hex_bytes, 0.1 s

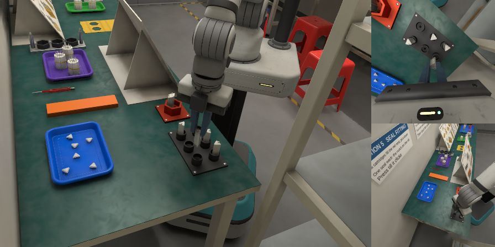R 77 467 569, -1 100 -1, 91 0 -41, 15. Camera 579, 6 62 78, 100 -10 0

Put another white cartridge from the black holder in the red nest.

8C474E7CF7FE7FA788E74
